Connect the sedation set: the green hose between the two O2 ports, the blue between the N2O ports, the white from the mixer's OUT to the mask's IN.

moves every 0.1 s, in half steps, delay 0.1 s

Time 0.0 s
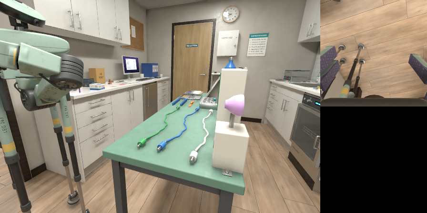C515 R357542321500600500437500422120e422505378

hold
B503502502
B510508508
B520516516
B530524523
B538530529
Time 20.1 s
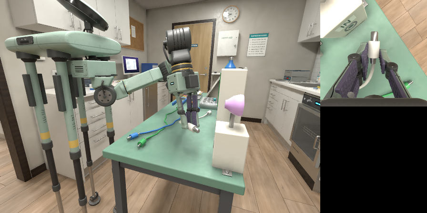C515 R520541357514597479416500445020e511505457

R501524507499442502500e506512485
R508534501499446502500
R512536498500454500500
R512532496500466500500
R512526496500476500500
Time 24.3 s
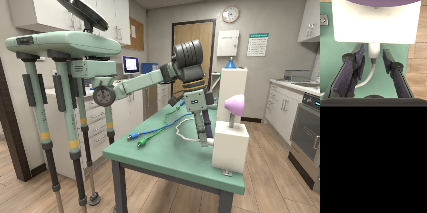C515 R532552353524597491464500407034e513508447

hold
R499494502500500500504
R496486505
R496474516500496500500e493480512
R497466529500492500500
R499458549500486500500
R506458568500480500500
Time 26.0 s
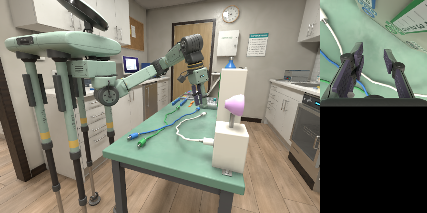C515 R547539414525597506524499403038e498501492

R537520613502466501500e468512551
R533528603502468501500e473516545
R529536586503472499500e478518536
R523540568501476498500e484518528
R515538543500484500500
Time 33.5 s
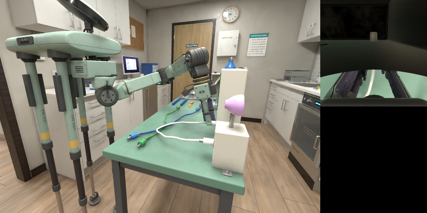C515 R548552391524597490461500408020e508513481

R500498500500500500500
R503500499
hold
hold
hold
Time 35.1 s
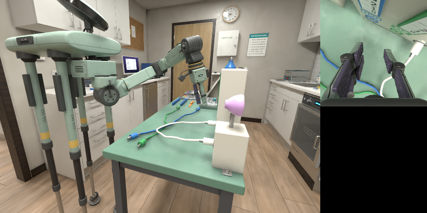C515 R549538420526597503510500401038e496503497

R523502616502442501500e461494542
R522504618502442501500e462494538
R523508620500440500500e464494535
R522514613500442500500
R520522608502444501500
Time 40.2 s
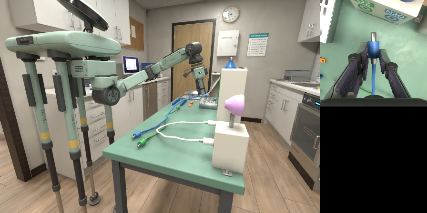C515 R561539459526597497489500401020e482512517

R519550480500534500500
R518538484500522500500
R511524489500512500500
R506514496
hold
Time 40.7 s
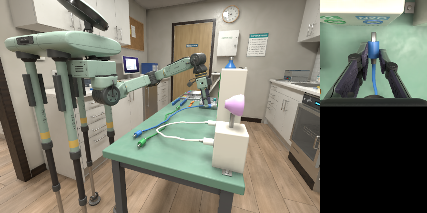C515 R565551453523597491462500408020e486520516

hold
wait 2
R503500499
R505500498
R510500498
R514498497500502500500
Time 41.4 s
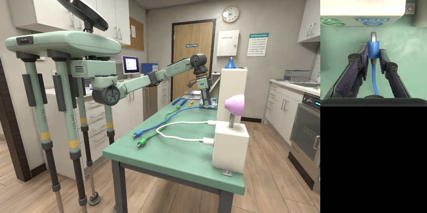C515 R566552453524597491462500408020e487521515

R518498494
R520500493
R521500491
R521500491
R522500490
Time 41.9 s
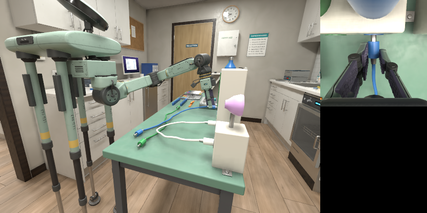C515 R570552452523597490461500408020e490521512

R522500490e509496489
R522500490e509494489
R521500491e505498493
R516500494498500495500e503500497
hold
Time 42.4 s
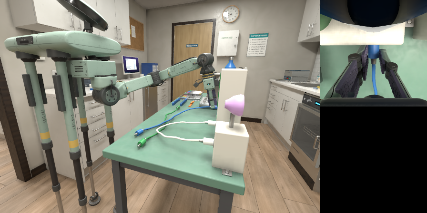C515 R573552451521597491461500408020e493520509

hold
hold
R505500498
R496500500
R495500502
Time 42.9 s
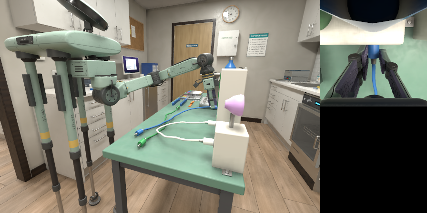C515 R573552451523597491461500408020e492520510

hold
hold
R497498501500500500514
R498498499
hold
hold
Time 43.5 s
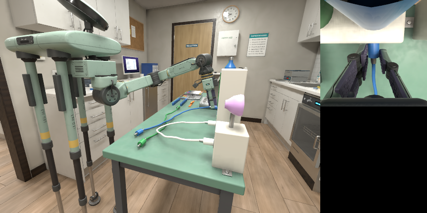C515 R573552451524597490461500408028e491520511

hold
hold
R497494501500500500504
R493486501500502500500
R480472496500508500500
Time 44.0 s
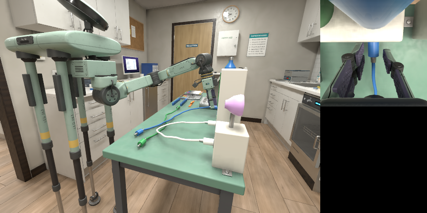C515 R572551451524597490461500408037e491520511

R463460489500516500500
R441454480500526500500e482480512
R423454468499536502500e479482515
R405464452499546502500e484494513
R397480441499552502500e489504511
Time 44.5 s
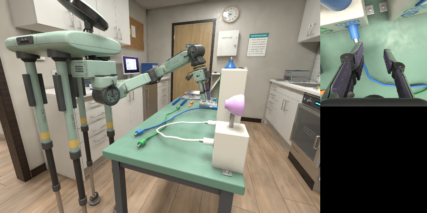C515 R558540445521597485441500419038e487517514

R390492432499558502500e494512508
R387496429499560502500e504516502
R388500427501558503500e514516493
R388504425501558503500e521514485
R392504427499556502500e526512479
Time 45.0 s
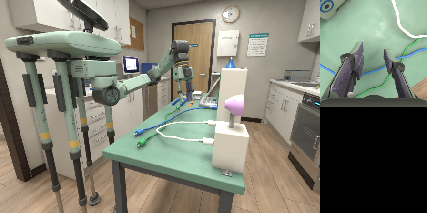C515 R528538427511597477409501459038e487519515

R388504427499558502500e534512471
R388504427499558502500e540508461
R388506425498560504500e544502451
R393514429498558504500e546502441
R398522433499556502500e548506438
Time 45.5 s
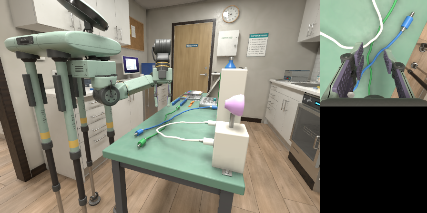C515 R499540408498597475401501510038e495520506

R411534443499550502500e545516439
R429542453499542502500e538520445
R452544469499530502500e526524463
R469540481499520502500e517526479
R486528492499510502500e508520492
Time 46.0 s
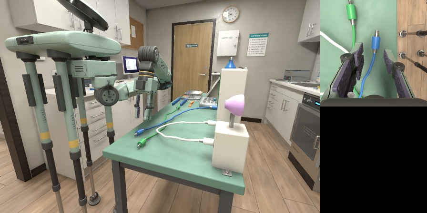C515 R480550396489597478411500547038e506523492

R497516497499504502500e503512499
R501508498
R500502500
hold
hold
R500506500500502500500
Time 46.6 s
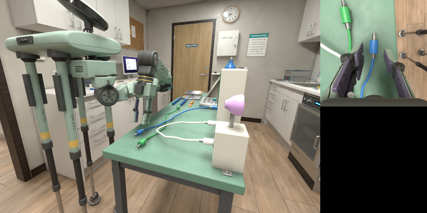C515 R479553395487597478413500549038e507526491

R500514500500504500500
R500524500500504500500
R500532500500504500500
R500536500
R500534500
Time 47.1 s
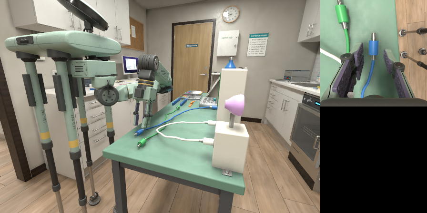C515 R479557395486597478414500552038e507530491

R500524500
R502514501
R500506500
hold
hold
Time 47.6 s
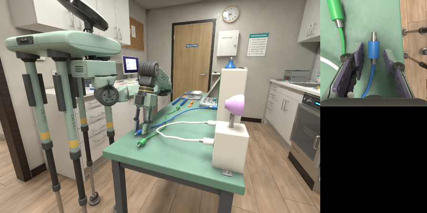C515 R479563395486597478415500552038e507534492

R499500502500502500462
hold
R500500500
hold
hold
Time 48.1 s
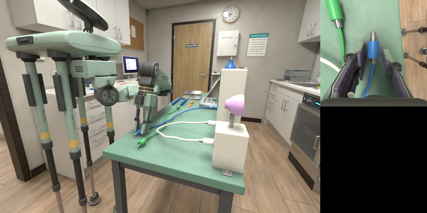C515 R479563395486597478415500553027e507534492

hold
hold
hold
hold
hold
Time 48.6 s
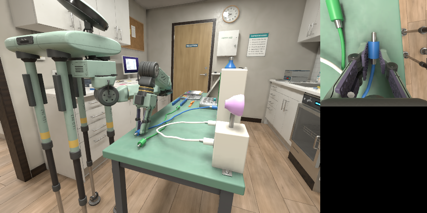C515 R479563395486597478415500553020e507534492

R502494501500498500500e497486503
R506486502500496500500e496484505
R513474505500490500500
R524466510500482500500
R537458515500472500500
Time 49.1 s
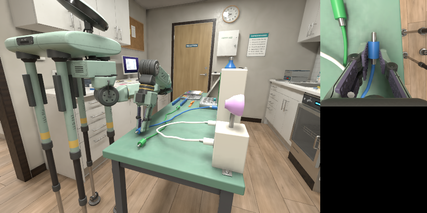C515 R481559396487597477412500548020e506530494

R548454520500462500500
R563456526500452500500
R574464531500446500500e464464544
R580476536501442498500e464472544
R582486537501442498500e467478536
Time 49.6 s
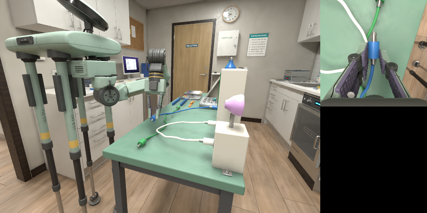C515 R495549402496597474401499514020e500524502

R586492538501442498500e470480531
R586496538501442498500e471478527
R588498539501440498500
R588500539500440500500
R587502536501442498500
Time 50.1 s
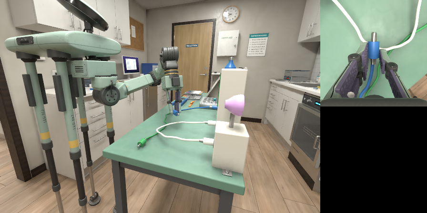C515 R518547412510597476408500460020e492519509

R587502536501442498500e490476502
R586504534501442498500e494474498
R583508530501446498500e501480492
R578512522501454498500e508486486
R566514514501464498500
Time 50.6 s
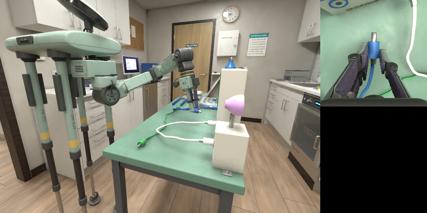C515 R541548422520597485441500419020e491513509

R549514508501474498500
R533512503501482498500
R522508500
R512504498
R505502498498500499500
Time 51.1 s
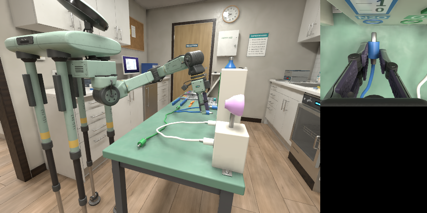C515 R553551424524597490461500408020e494513506

hold
R500500500500500500500
hold
hold
hold
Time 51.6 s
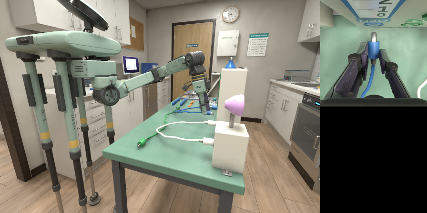C515 R554552424524597490461500408020e494513505

R503500499
R508502497500498500500
R515502495
R518500493500498500500
R521500491
R521500491
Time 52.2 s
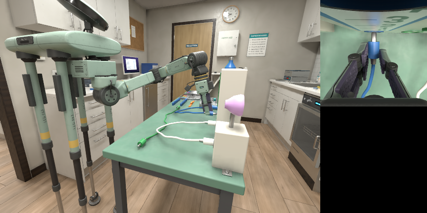C515 R557552422524597490462500407020e496513503

R521500491e508494486
R524500489
R524500490
R524502490
R518502493
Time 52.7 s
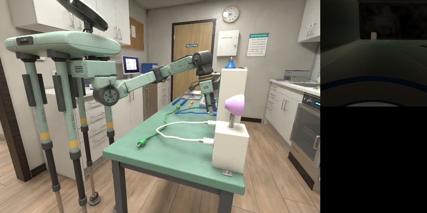C515 R561552421522597491462500407020e498513500

hold
hold
R505500498
R497500503
R495500502
hold
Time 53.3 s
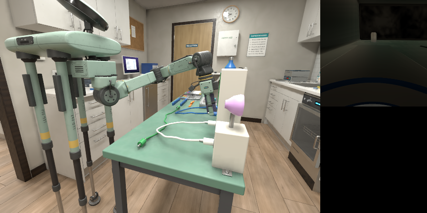C515 R561552421523597491462500407020e498513500

hold
R497498501500500500514
hold
R499498502
R502500501
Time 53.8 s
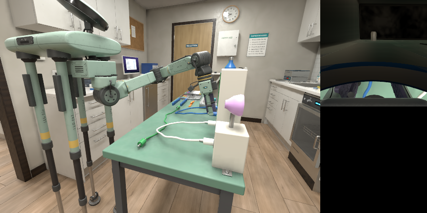C515 R560552421524597490462500407028e497513501

hold
hold
hold
R497494501500500500504
R494486504500498500500
R486472512500492500500
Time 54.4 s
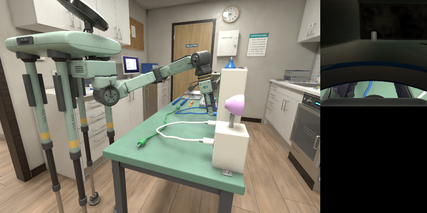C515 R560551421524597490462500407035e497513501

R479462524500484500500e479470513
R470458540500472500500e467464523
R464456554500462500500e460464529
R461464568500452500500e450468536
R460474581500444500500e444470540
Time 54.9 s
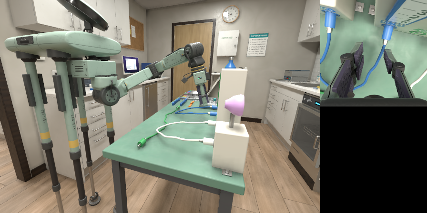C515 R553541431526596496486500401038e491506506

R459488587499442502500e439476542
R460494590499442502500e438478539
R459500591501440503500
R459502593501440503500e445498538
R461504592502442501500e448506537
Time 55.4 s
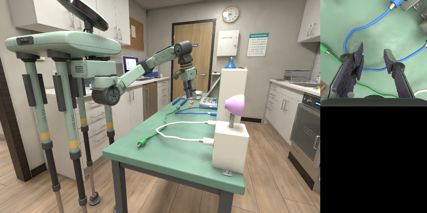C515 R542539455524597510539500408038e474500517

R462508590500442500500e444500531
R462516590499440502500e441496527
R463524582501442503500e447496523
R470534572502446501500e457502519
R476540557502454501500e465506516
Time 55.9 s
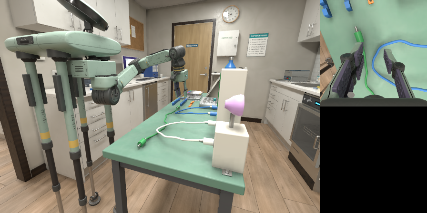C515 R532543478515597521581500441038e459500525

R481542540500466500500e478508510
R487538525500476500500e485508509
R495528511500488500500
R500516504
R500508500
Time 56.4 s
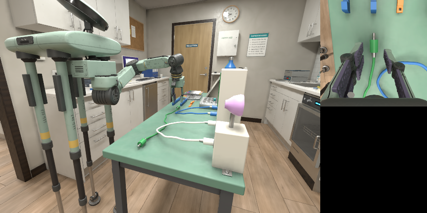C515 R529552486510597524593500462038e453502529

hold
R500500500
hold
R500500500
R500506500
R500514500
R500524500
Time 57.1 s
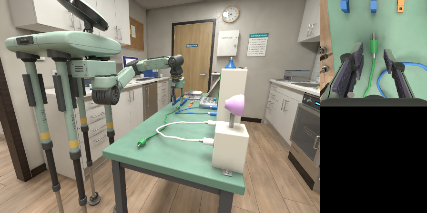C515 R529553486510597524592500462038e453503529

R500532500500498500500
R500534500
R501534498
R503526499
R500516500
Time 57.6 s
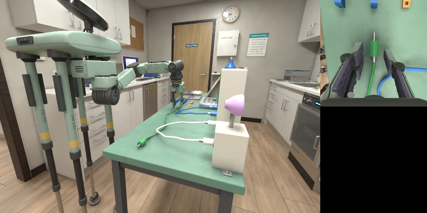C515 R529561486510597524593500463038e454507530

hold
hold
hold
R500500500500500500462
hold
hold
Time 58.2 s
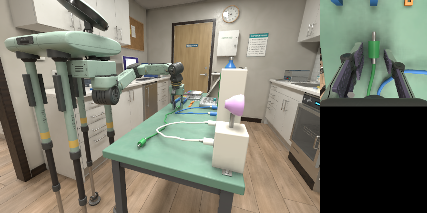C515 R529563486510597524593500463037e454508530

hold
hold
hold
hold
hold
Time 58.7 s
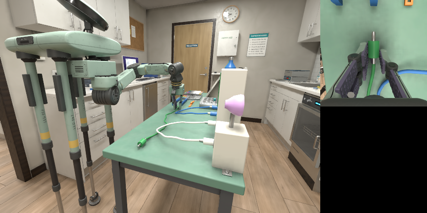C515 R529563486510597524593500463020e454508530

hold
hold
R503494499500502500500e502490494
R505486498500504500500
R507480499500512500500
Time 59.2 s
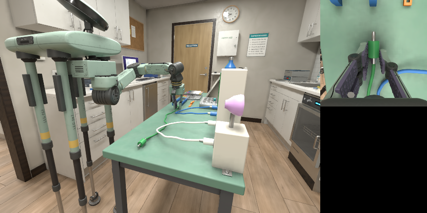C515 R529562486510597524592500462020e454507530

R508476497500522500500
R510472496500534500500
R513472495500542500500
R515474495500552500500e494508504
R513480495500556500500
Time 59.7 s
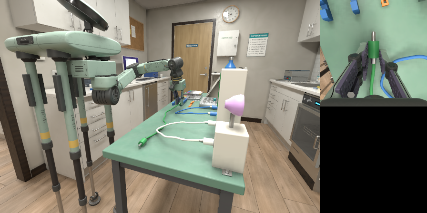C515 R532555485516597520578500437020e454508530

R513482495500558500500
R516484494500558500500
R518484493500560500500e502520505
R519486491500560500500e505520504
R519488491500558500500e507520503
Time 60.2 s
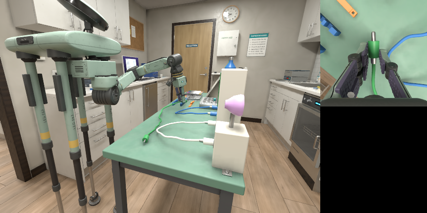C515 R536551483524597508533500406020e453513532

R519490491500558500500
R521490491500558500500
R524492490500558500500
R537492483500552500500
R552494479501542498500e549504482
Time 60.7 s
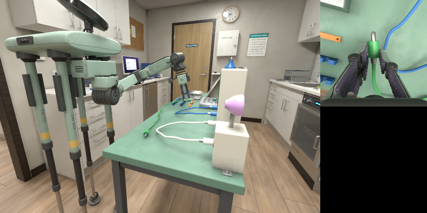C515 R542548480525597495481499402020e457520533

R573500472501530498500e564496471
R586504467501518498500e575494462
R586510465501508498500e574496457
R583514468501502498500e568498457
R565516475e551502465
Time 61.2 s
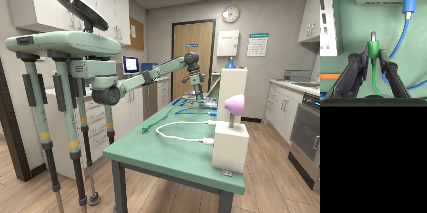C515 R562549472523597490461499408020e474520525

R547514481e534502475
R526510489
R512506496
R505504498
hold
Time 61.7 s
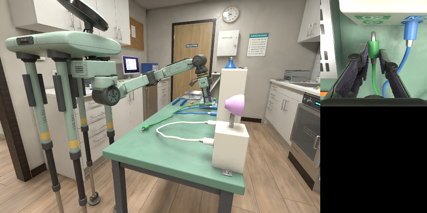C515 R572552469524597490462500408020e483520519

R500500500
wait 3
R503500499
R505500498500502500500
R510500498
R514498497
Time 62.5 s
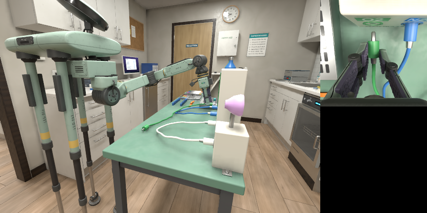C515 R572552468524597490461500408020e483521518

R518498494
R520500493
R520500493
R521500491
R524500490
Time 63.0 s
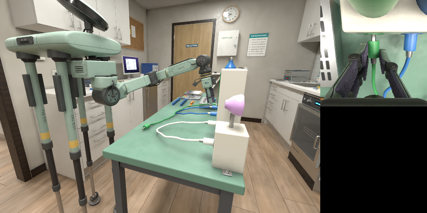C515 R577552467523597490461500408020e487520515

R523500492
R523500492
R521500491500500496500
R516500494
hold
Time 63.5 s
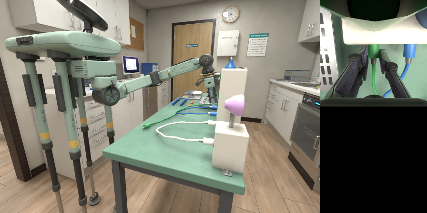C515 R579552466522597490461500408020e490520512

hold
R505500498
R497500501e486496514
R495500502
hold
hold
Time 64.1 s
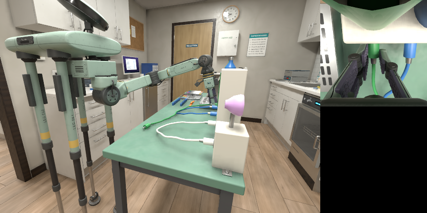C515 R579552466524597490461500408020e489520513

R497498501499500502514
hold
R500500500
hold
hold
